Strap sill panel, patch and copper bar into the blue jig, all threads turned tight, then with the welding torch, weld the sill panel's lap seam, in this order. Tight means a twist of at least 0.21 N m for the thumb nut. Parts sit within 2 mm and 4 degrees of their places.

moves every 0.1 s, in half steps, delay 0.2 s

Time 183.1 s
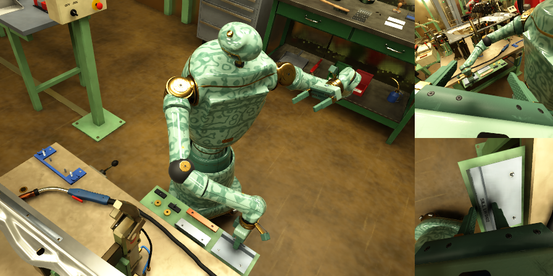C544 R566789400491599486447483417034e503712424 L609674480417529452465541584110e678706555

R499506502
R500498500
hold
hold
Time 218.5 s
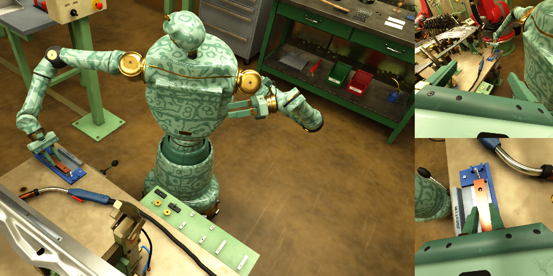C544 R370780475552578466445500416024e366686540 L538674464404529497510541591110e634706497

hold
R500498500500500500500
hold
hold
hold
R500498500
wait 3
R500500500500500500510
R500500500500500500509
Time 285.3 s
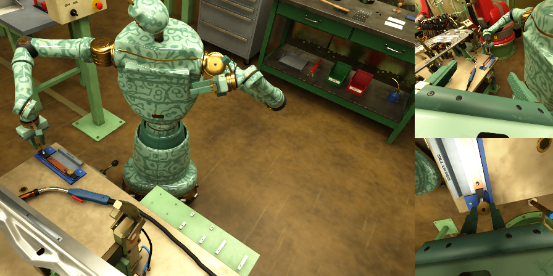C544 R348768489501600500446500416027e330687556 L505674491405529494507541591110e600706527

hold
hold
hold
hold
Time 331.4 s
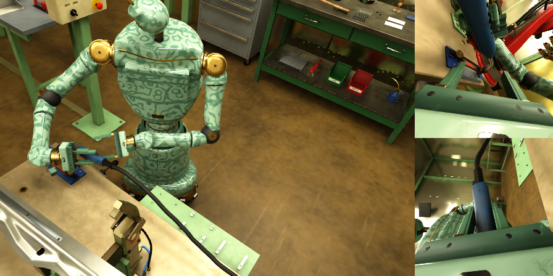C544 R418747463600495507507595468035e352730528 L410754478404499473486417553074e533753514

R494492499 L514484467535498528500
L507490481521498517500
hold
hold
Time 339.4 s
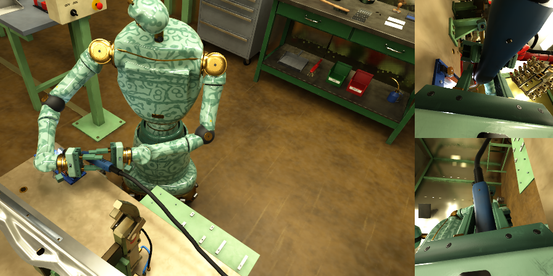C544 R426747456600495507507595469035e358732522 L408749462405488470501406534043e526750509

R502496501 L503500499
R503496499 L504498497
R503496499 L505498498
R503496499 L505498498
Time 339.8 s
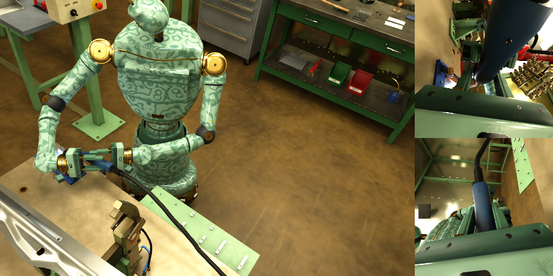C544 R427747455600495507507595469035e359733521 L409749462405488470501406534043e527749509

R502496501
R502496501 L504498500
R502496501 L505500498
R503496499
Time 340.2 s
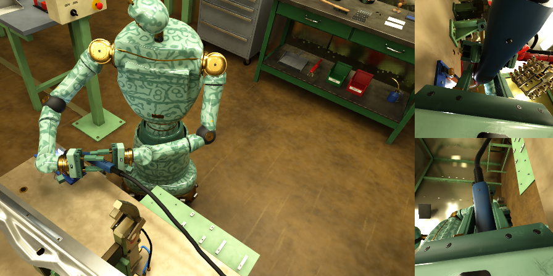C544 R428747455600495507507595469035e359733521 L410749461405488470501406534043e527749509

R503496499 L505500498
R503496499 L505498498
R503496499 L505498498
R502496501
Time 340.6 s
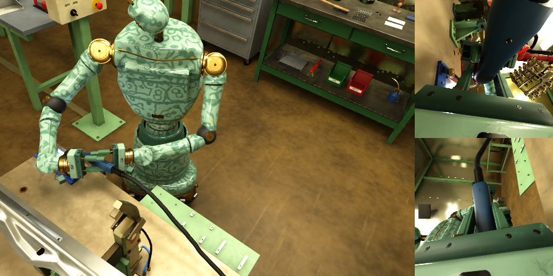C544 R429747454600495507507595469035e360733520 L411749461405488470501406534043e528749508

R502496501 L504500500
R502496501 L504500500
R502496501 L503500499
L503498499
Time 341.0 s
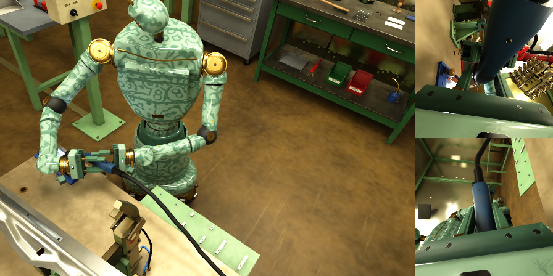C544 R429747454600495507507595469035e360733520 L411749460405488470501406534043e528749508

hold
hold
hold
R501496503
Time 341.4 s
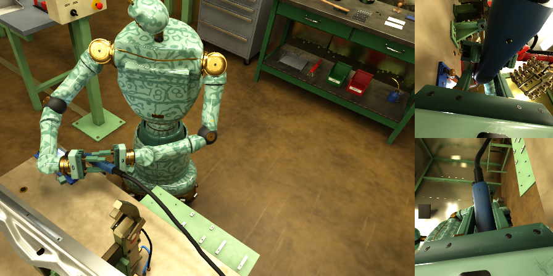C544 R430747454600495507507595469035e360733519 L411749460405488470501406534043e529749508

R502494501 L503498499
R504494500 L505498498
R504494500 L505496498
L505496498
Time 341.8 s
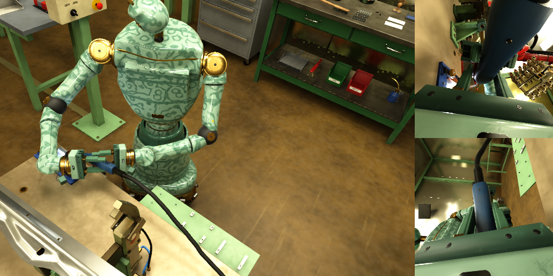C544 R430747454600495507507595469035e361733519 L412749460405488470501406534043e529749508

R502494501
R503494499 L505496498
R504494500 L505496498
R504494500 L505496498
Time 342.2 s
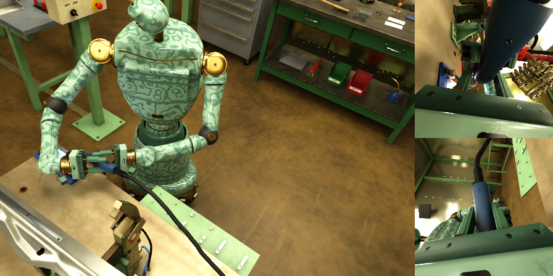C544 R431747453600494507508594468035e361733519 L413749459405489470501406534043e530748507

hold
R503496499 L504498497
R503496499 L504498497
R504496500 L505498498
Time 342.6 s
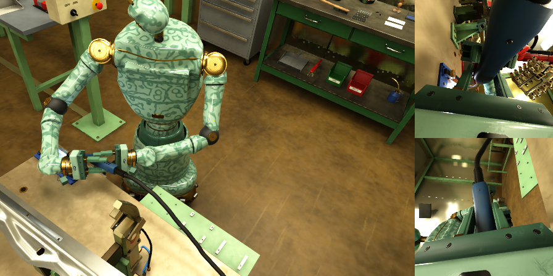C544 R432746453600494507508594468035e361733518 L413749459405488470501406534043e531748507

hold
R503496499 L504498500
R503496499 L504498497
R503496499 L504498497
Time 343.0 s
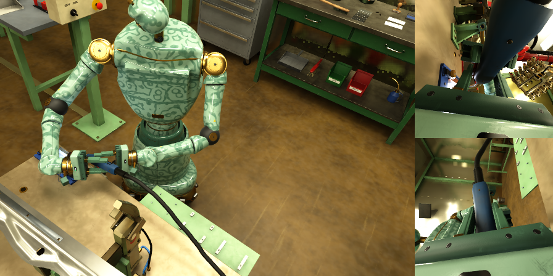C544 R432746452600494508508594468035e362733518 L414749458405488470501406534043e531748507

R503496499 L505498498
R504496500
L505498498
R502496501
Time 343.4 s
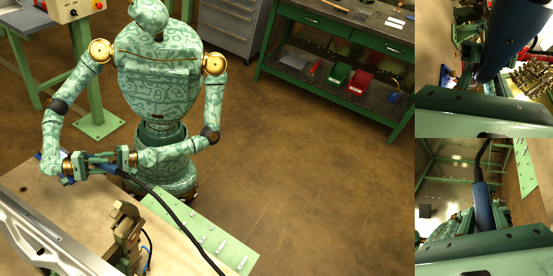C544 R433746452600494508508594468035e363734517 L415749458405488470501406534043e532748506

R503496499 L504498497
R503496499 L505498498
R504496500 L505498498
L505498498
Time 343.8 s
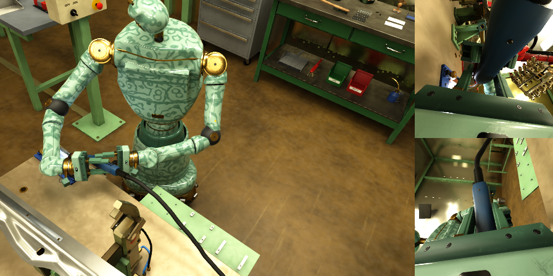C544 R434746451600494508508594468035e363734517 L416749457405488470501406534043e533747506

R503496499
R503496499 L504498497
R503496499 L505498498
R504496500 L505498498
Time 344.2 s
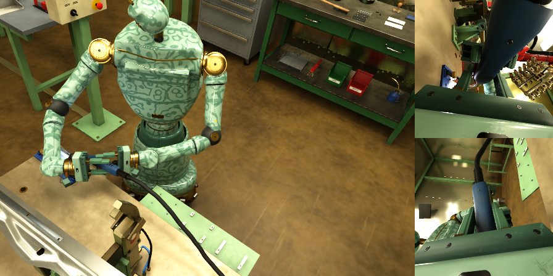C544 R435746451600494507508594468035e364734516 L416749457405489470501406534043e533747506

hold
R503496499 L504498497
R503496499 L504498497
R503496499 L505498498
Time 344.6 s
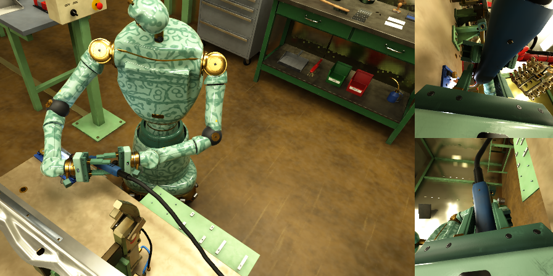C544 R435746450600494507508594468035e364734516 L417749456405488470501406534043e534747506

R504496500
L505496498
R503496499
R503496499 L504498497
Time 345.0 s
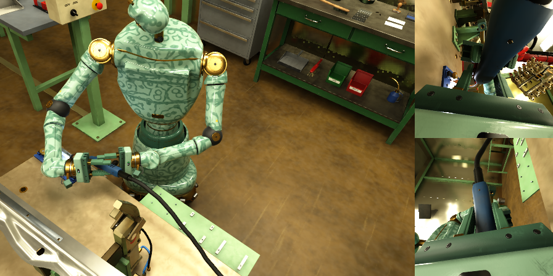C544 R436746450600494508508594468035e365734515 L418749456405489470501406534043e534747505

R503496499 L505498498
R504496500
L505498498
R503496499
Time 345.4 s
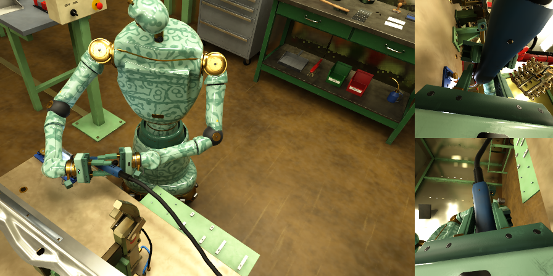C544 R437746449600494508508594468035e365734514 L419749455405489470501406534043e535746505

R503496499 L505498498
R504496500 L505498498
L505498498
R502496501
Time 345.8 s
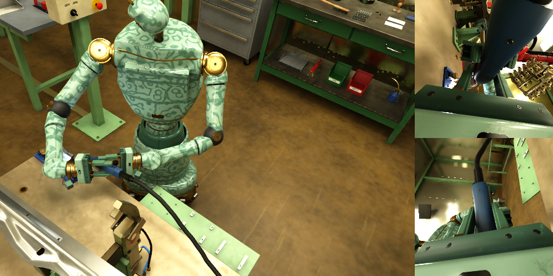C544 R438746449600494507508594468035e366734514 L419749455405488470501406534043e536746505

R503496499 L504498497
R503496499 L505498498
R503496499 L505498498
R502496501
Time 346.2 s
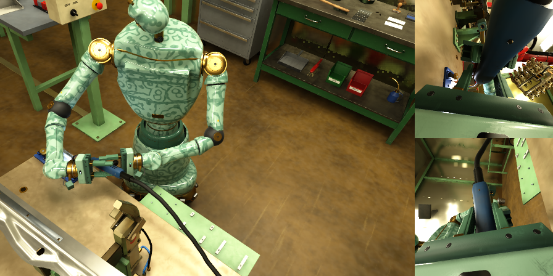C544 R439746448600494507508594468035e367734513 L420749454405489470501406534043e536746504

R502496501 L503498499
R504496500 L505498498
R504496500 L505498498
R504496500 L505498498
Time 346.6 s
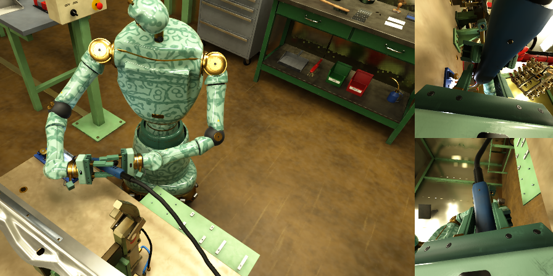C544 R439746448600494507508594468035e367734513 L421749454405489470501406534043e537746504

R503496499 L505498498
R503496499
R503496499 L505498498
R503496499
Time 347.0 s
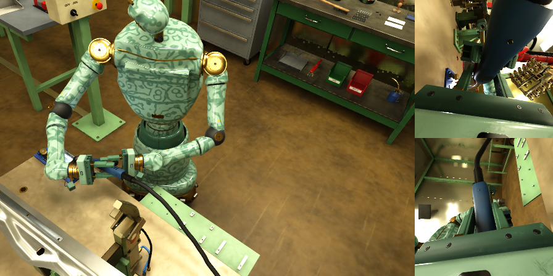C544 R440746447600494507508594468035e368734512 L422749453405489470501406534043e537745504

R503496499 L505496498
R503496499
R502496501 L505496498
R502496501
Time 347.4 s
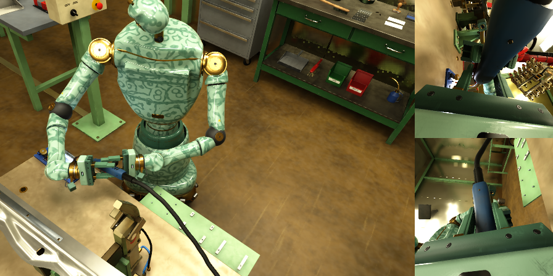C544 R441746447600494508508594468035e369734512 L422749453405489470500406534043e538745504

R503496499 L505498498
R503496499 L505498498
R503496499 L505498498
R502496501
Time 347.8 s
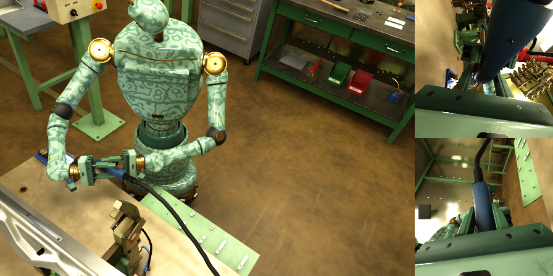C544 R441746446600494508508594468035e369734511 L423749452405489470500406534043e538745503

R502496501 L505498498
R504496500
L505496498
R503496499 L505496498
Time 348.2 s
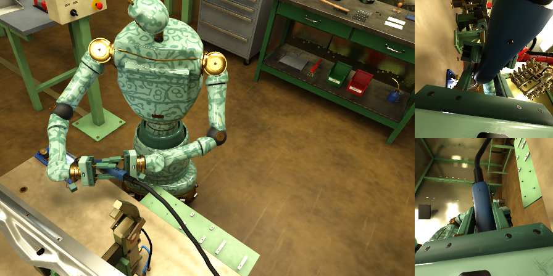C544 R442746446600494508508594468035e370734511 L424749452405489470501406534043e539745503

R503496499 Le505496494
L503498499
hold
hold
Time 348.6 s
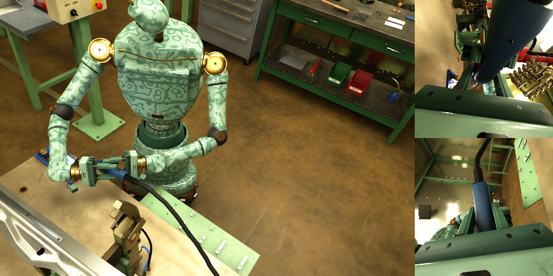C544 R443746445600494507508594468035e370734510 L424748451405489470500406534043e540744502

R501496503 L502498501
R504496502 L504498500
L507496499
R504496502
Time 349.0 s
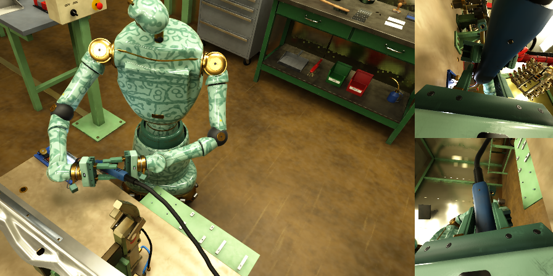C544 R443746445600494508508594468035e370734510 L425748451405489470500406535042e540744502

R504496502 L504496500
R504494502 L504496500
R504494500 L506494501
R504492500 L506494501
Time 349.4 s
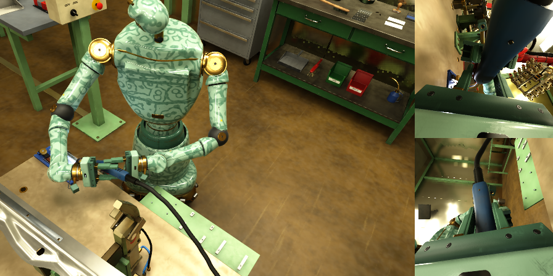C544 R444746445599494508509594468035e371734510 L426748451405489470500406535043e541744502

R504494502 L504494500
R504494502 L504494500
R504494502 L504494500
R504494500 L506494501
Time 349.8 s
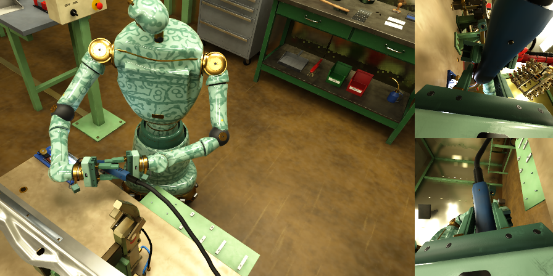C544 R445745445599493508509594468035e371734510 L427748451405489470500406535043e542743502

R504494500 L505494498
L505496498
R502496501
R504496500 L504498500
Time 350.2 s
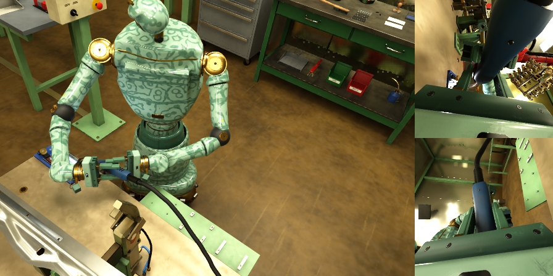C544 R446744444599494508509594468035e372734509 L428747450405489470500406535043e542743502

L505498498
R503498499
R502498501 L503498499
R502498501 L504498500
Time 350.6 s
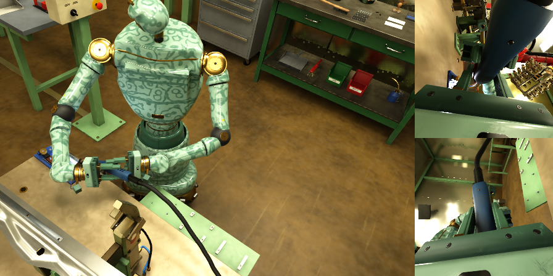C544 R447744444599493508509594467035e372734509 L428747450405489470500406535043e543743502

R502498501 L504498500
R502498501 L503498499
R502498501 L503498499
R502498501 L503498499
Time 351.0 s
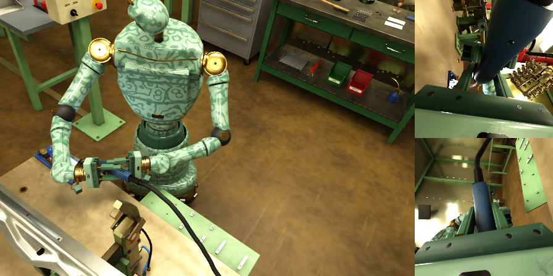C544 R447745444599494508509594468035e373734508 L429747450405489470500406534043e543743502

R503498499 L503498499
L503498499
L503498499
R502496501 L504498500
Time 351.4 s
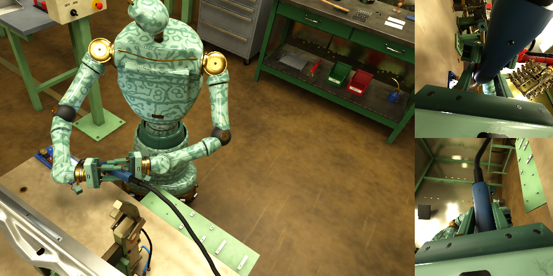C544 R448745443599494508508594468035e373734508 L429748449405489470501406534043e543743502

hold
R502496501 L504498500
R502496501
L505498498
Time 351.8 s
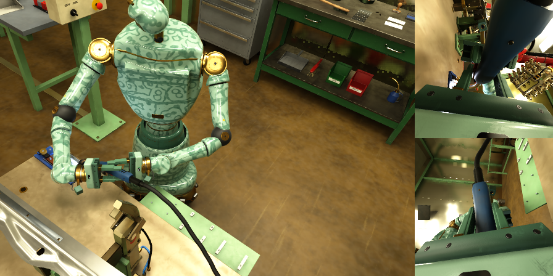C544 R448745443600494508508594468035e373734508 L429748449405488470501406534043e544742502

R503496499
L505498498498498499523
hold
hold
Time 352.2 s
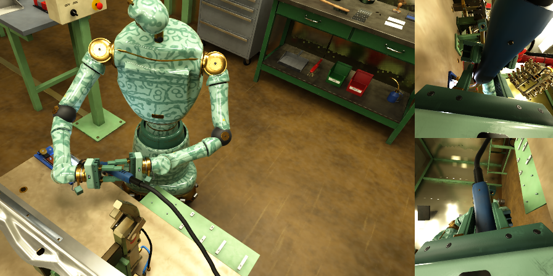C544 R448745443600495508507595468035e374734507 L430747448405488470501406534066e544742502

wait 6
L502498501
hold
hold
hold
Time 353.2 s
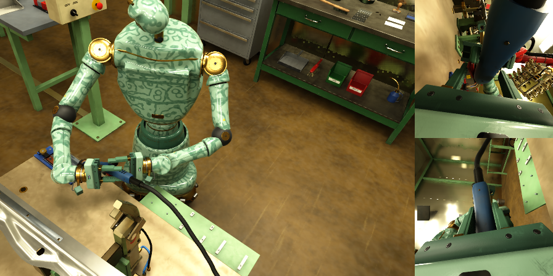C544 R448745443600495508508594468035e374734507 L430747448405488470500406535066e544742502

R503490504 L528496511500500500507
R503486504 L555494520500500500514
R504484502 L568492524
R502486501 L563490521
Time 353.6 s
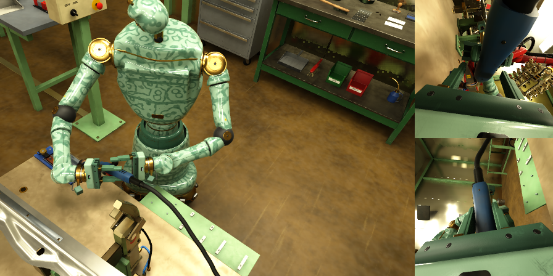C544 R449744443600494508508594467035e374734507 L438747451405489469500406535080e550742504

R499486502500500496500 L538494514
R498486504 L514496507
hold
hold
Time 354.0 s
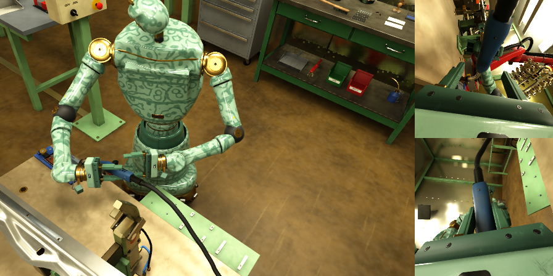C544 R448742443599493508509594467035e373734508 L445746453405489470500406535080e558741507

hold
R501494503500500496500
hold
R504492511496498498500 L496500509495502496500
R512486526487496505500 L488504521487504489500
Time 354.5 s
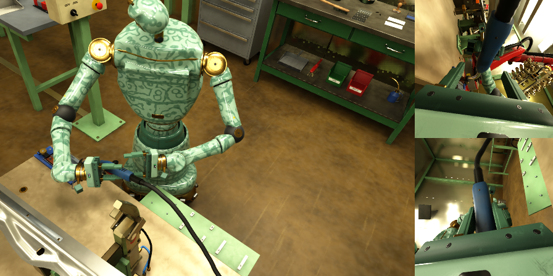C544 R448742443599493507509594467035e373734508 L445746453405488470500406535080e558741507

R522480542480496510500 L481508531477504482500
R528476553473494514500 L475510539473504478500
R529476556468492516500 L473512542471506477500
R527478555466492515500 L475512543471506477500
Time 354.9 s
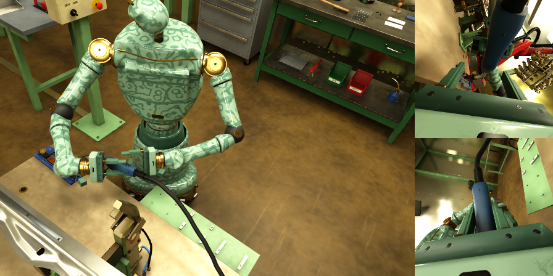C544 R453739451599505510500588453035e368734511 L440748459404497474489414550080e558740505

R510488538468492516500 L475512543472506475500
R484508515468492516500 L474512541472506475500
R462526491468492516500 L474514541472508475500
R450536478468492516500 L473514542472508475500
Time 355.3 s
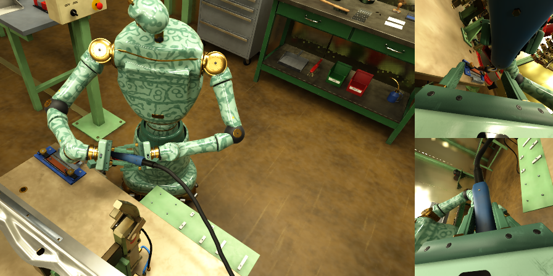C544 R453740457597522511491574433035e363731513 L435752468403509477478430568080e557738502

R446538474468492516500 L476512542471506477500
R444542473467494518500 L476512542469506476500
R443542471467494518500 L476514542472506475500e475480473
R443540471467494518500 L474512541472506475500e471480473
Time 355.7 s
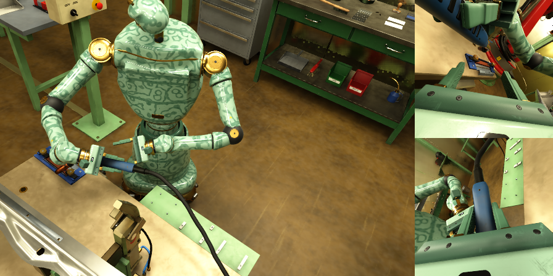C544 R444748451593535509486557419035e360727512 L430755476404519478471448580080e554733496

R444540473470494517500 L475512539472506475500
R442540472469494518500 L476512542472506475500
R441540470467494518500 L476514540472506475500
R441542470466494519500 L476512542472508475500
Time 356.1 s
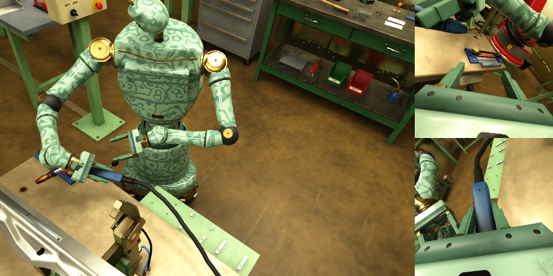C544 R432758445587549503483535408035e359724511 L425758484408531477467472590080e547729491

R449548473470494517500 L477510538473506478500
R457558479476494513500 L480510533476504480500
R469564485484496510500 L486506524483504485500
R485560495 L494502513
